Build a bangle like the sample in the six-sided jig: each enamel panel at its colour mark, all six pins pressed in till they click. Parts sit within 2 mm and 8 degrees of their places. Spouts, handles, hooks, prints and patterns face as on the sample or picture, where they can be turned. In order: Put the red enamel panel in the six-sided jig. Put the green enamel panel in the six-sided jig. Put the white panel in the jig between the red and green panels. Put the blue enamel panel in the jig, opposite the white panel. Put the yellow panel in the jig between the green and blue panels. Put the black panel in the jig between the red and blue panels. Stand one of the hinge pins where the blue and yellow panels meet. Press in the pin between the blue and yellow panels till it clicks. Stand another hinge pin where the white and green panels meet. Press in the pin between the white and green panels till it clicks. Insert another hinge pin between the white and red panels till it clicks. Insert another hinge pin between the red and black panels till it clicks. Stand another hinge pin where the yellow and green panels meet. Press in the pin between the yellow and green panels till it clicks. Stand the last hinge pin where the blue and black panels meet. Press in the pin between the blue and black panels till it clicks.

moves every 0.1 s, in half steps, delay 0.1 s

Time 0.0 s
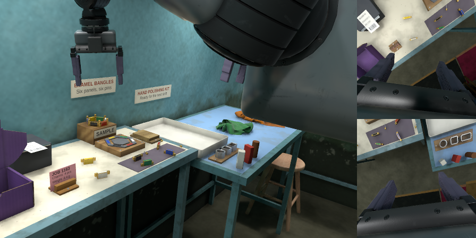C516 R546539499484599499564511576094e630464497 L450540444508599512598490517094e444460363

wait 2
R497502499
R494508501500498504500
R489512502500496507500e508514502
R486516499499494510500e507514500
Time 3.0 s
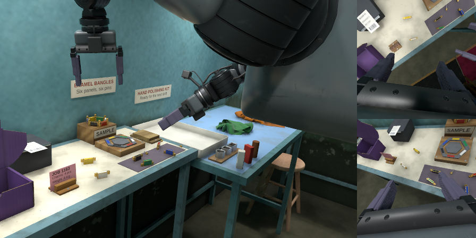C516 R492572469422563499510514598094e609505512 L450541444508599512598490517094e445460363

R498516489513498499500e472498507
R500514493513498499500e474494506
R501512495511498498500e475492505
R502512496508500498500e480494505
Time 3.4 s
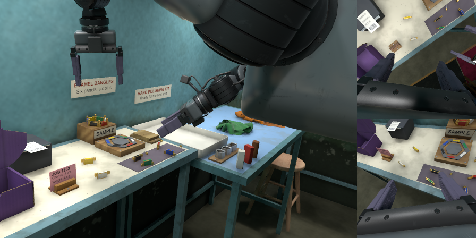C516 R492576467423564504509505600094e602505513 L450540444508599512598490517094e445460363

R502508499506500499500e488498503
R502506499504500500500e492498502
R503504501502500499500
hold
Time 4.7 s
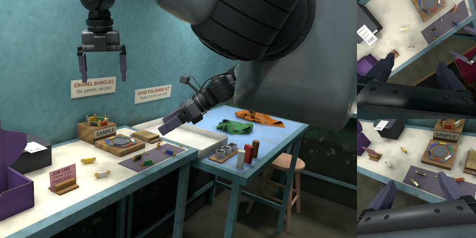C516 R492578484424564506509500600094e599504528 L450541461508599512598490517094e444460377

R498500501 B536450501
B536450500
B535453500
B531457500
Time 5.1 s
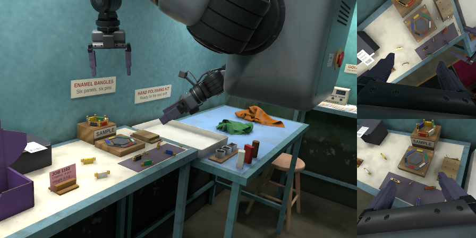C516 R491578511424564506508500600094e598504555 L449541489508599512598490517094e444460403

B526464500
B520472500
B514482501
B506492501
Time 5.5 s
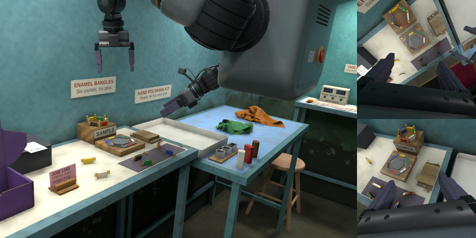C516 R491577530424564506508500600094e597504576 L449540507508599512598490517094e443460424

hold
hold
hold
hold
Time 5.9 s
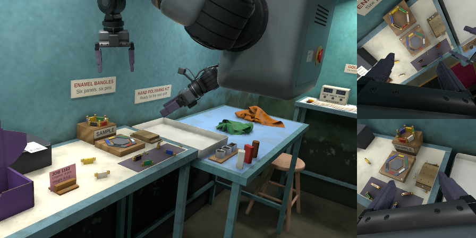C516 R491578530424564506508500600094e597504578 L448541508508599512598490517094e443460426

hold
hold
R499502498501494497500
R500504496501484495460
R499508494504474491460
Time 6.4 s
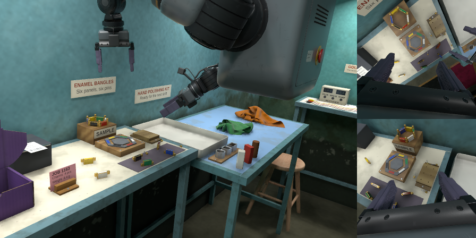C516 R491578530424565505506500600094e597504578 L448541508508599512598490517094e443460426

R499514491505462488460
R498518485504450486500
R499520482503440485460
R500520484502438487462
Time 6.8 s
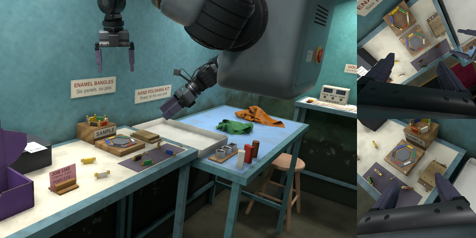C516 R490581528431571486478498598072e596500579 L448541508508599512598490517094e443460426

R498522485501440490500e456486505
R499526482499438494500e442484504
R499526482496436498500e434492502
R499526482493438500500
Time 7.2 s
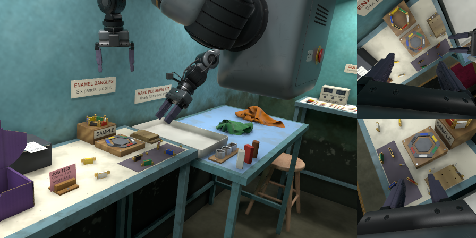C516 R490586524450576458436500577043e586497580 L448541508508599512598490517094e443460426

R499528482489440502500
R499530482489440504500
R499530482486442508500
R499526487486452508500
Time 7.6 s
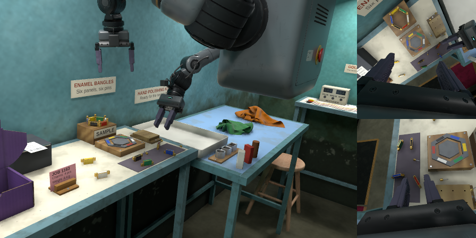C516 R490592521474572435408503539034e570498578 L448541508508599512598490517094e443460426

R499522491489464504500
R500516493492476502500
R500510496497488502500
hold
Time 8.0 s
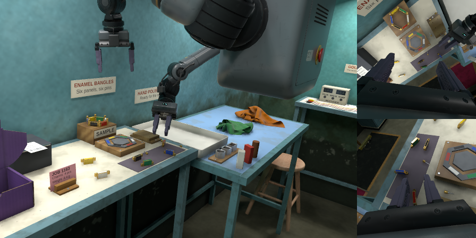C516 R489597518492564424401501511034e557501575 L448540508508599512598490517094e443460426

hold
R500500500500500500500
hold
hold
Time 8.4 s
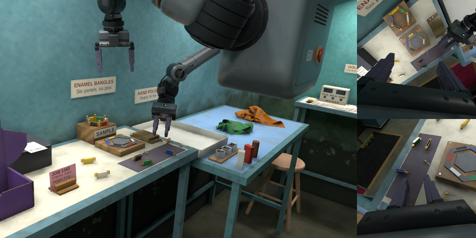C516 R490598518493564424400500509034e556501574 L448540508508599512598490517094e443460426

R500494500
R499488503503500501540
R500474512507500500540
R500462521512500497540
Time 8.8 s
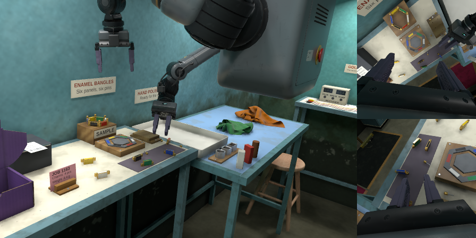C516 R489596519493565425400500509034e556500575 L448541508508599512598490517094e443460426

R503450533520500498540
R504444539522498499540
R504448539522498499528
R501460534521500497500
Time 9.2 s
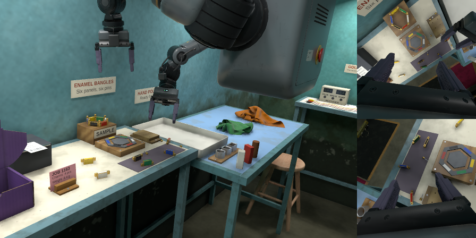C516 R490584526494576435400500508088e559490576 L448540508508599512598490517094e443460426

R501476522515500498500
R501488513509500499500
R501494506
hold
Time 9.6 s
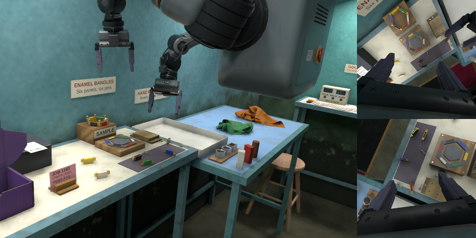C516 R490580531495582443400500509094e561483576 L448541508508599512598490517094e443460426

hold
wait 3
R499500498
hold
hold
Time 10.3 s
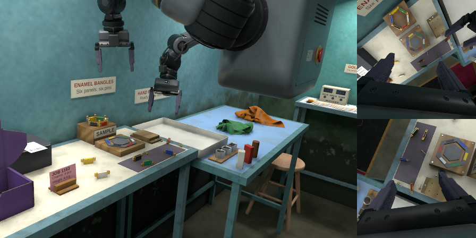C516 R490579531495582443400500508094e561482576 L448540508508599512598490517094e443460426

hold
R503506501497500499500
R508512502493502500460
R515524503488506503460
R519538505483510503460
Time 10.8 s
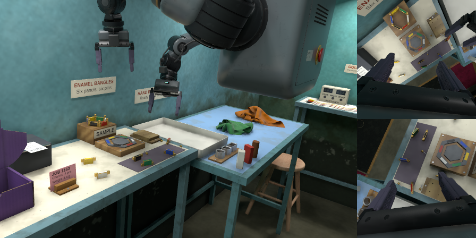C516 R491581531495580441400500509094e561484576 L448540508508599512598490517094e443460426

R522548506480512502500
R524552505479510503460
R521550504481508504468
R518544503483508503500
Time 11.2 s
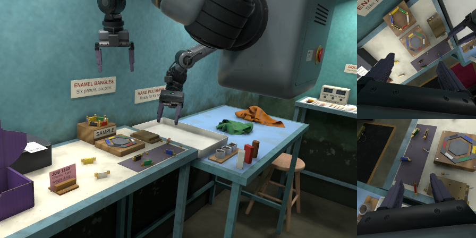C516 R496591532488571431401500516051e567493578 L448540508508599512598490517094e443460426

R511530503489506502500
R505518501496504500500
hold
R500502500
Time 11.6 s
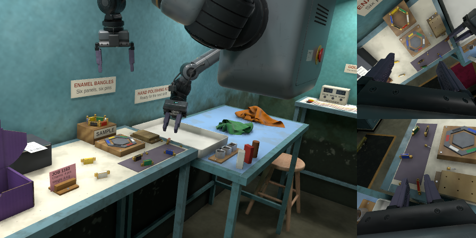C516 R498598532484565425402500521034e570500578 L448540508508599512598490517094e443460426

hold
hold
R499506498500500500490
R499514494
R498526489
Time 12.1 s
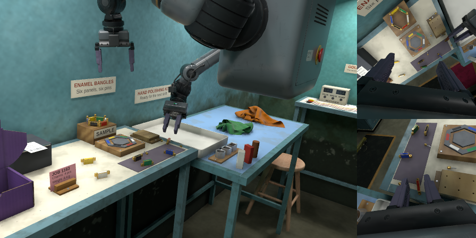C516 R498599532484565425402500521034e569500578 L448540508508599512598490517094e443460426

R497532488
R498530489
R497522495
R499514498
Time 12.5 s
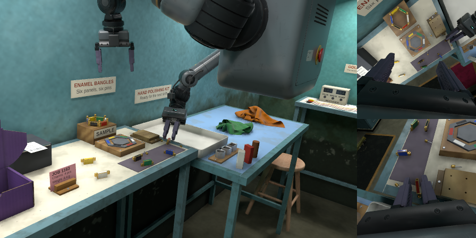C516 R498605530484564425402500521024e567504577 L448540508508599512598490517094e443460426

R500508500
hold
R502502499498500501500
R500500500498500501476
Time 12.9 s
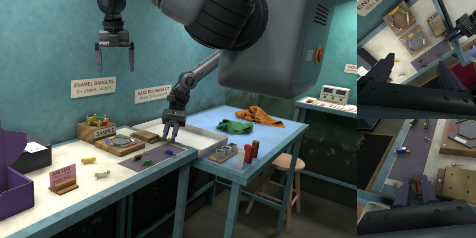C516 R498607530484564425402500521024e566505577 L448540508508599512598490517094e443460426

R500500500
hold
hold
hold
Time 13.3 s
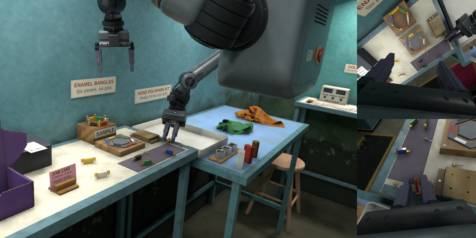C516 R498607530484564425402500521024e566506577 L448540508508599512598490517094e443460426

hold
hold
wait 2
R500494500
R499486498
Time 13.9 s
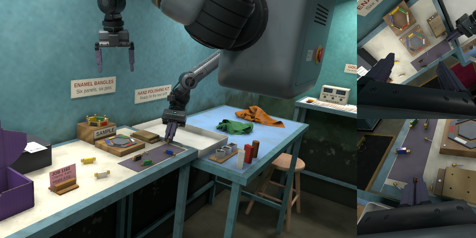C516 R498607530484564425402500521007e566506577 L448540508508599512598490517094e443460426

R493476495500502500500e504480502
R484466489502504499500
R466460478502510499500
R448460466500516500500
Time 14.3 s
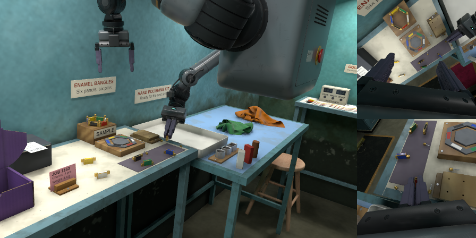C516 R496602528483564425403500523007e567502578 L448541508508599512598490517094e443460426

R433466453500520500500
R422472446500522500500
R416482443500524500500
R417494442501526502500
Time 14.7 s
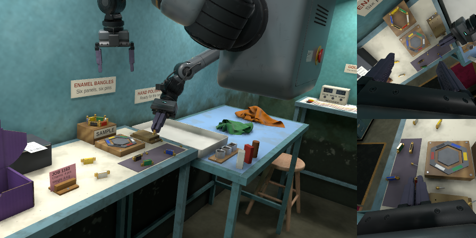C516 R482594519473565429407501536007e564503577 L448540508508599512598490517094e443460426

R422506446499524503500
R430516451498522501500
R447520464498518501500
R465522476500512500500
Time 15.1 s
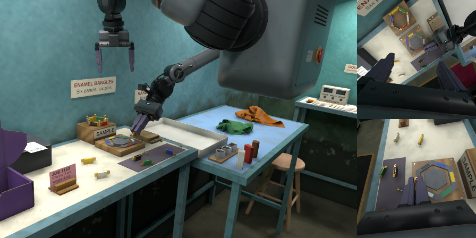C516 R465595507460564435415500552007e555509573 L448540508508599512598490517094e443460426

R482518490
R494514497
hold
hold
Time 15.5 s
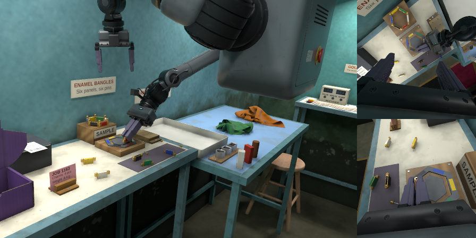C516 R460599503457564437418501557007e551513570 L448540508508599512598490517094e443460426

hold
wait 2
R502502499501502502500
R503506501
R501508502
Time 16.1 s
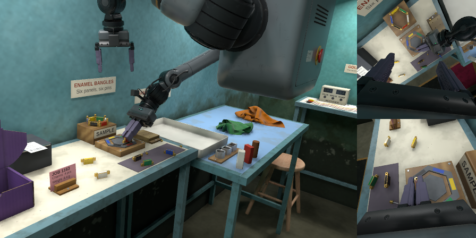C516 R460599504456564437418500557007e551514570 L448540508508599512598490517094e443460426

R498508501
R499506498
R502506499
hold
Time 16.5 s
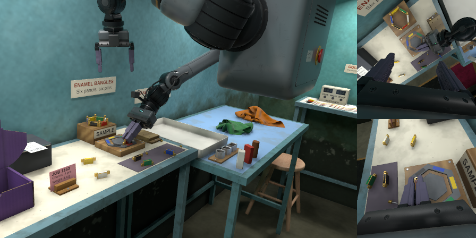C516 R460601504456564437418500557007e551515570 L448540508508599512598490517094e443460426

R502502499
hold
hold
R500502500499500498510
R500502500499500498509
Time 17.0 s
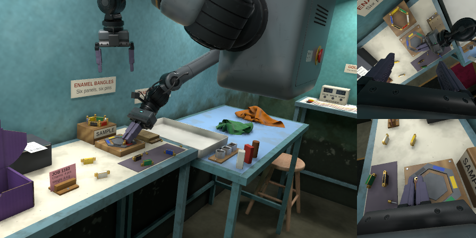C516 R460601504456564437418499557007e551515570 L448540508508599512598490517094e443460426

R502502499500500500500
hold
hold
R498498501
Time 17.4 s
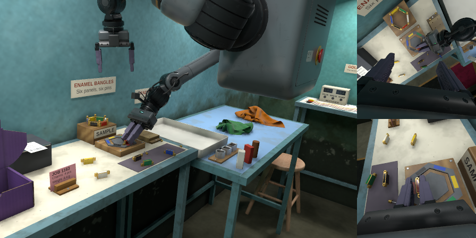C516 R460601504456564437418500557016e551515570 L448541508508599512598490517094e443460426

R498496501
R500492500
R501484497
R504476495
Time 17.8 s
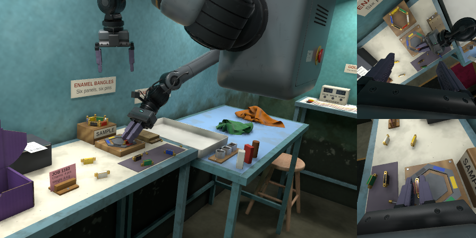C516 R460600504456564437418500557016e551515570 L448540508508599512598490517094e443460426

R511470487500504500518
R523466475500510500500e521482513
R535468461500516500500
R546474448500520500500
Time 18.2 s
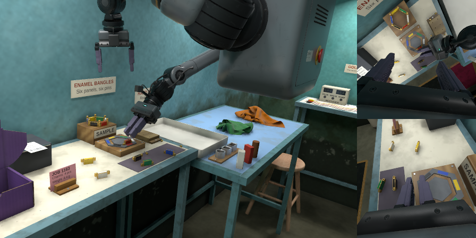C516 R464593500453564440421500562016e554511572 L448540508508599512598490517094e443460426

R552486439500522500500
R554498438500522500500
R551508440500522500500
R548520444500520500500
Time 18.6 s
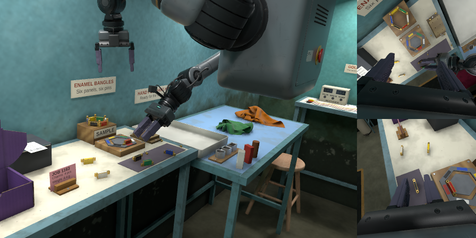C516 R475591486443564449433499574034e561514574 L448541508508599512598490517094e443460426

R540526453498516501500e505540488
R527526468498512501500e501532490
R515520482500506500500e502526492
R507512491500502500500e501516495
